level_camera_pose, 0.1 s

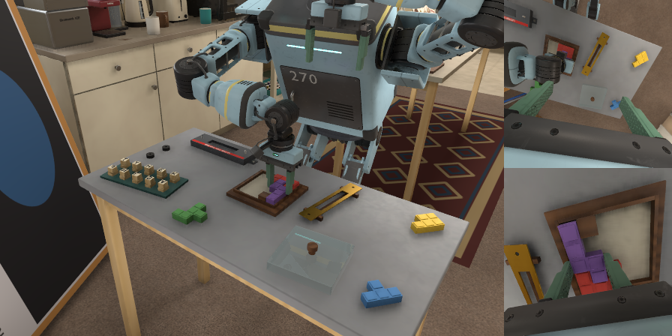R 79 590 959, 1 100 -1, -79 1 61, 51. L 186 231 916, 0 100 1, 84 1 -54, 110. Base. Camera 629, 0 49 87, 100 0 0
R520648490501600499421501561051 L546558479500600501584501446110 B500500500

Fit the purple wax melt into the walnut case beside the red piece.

R520648489501600499421501561046
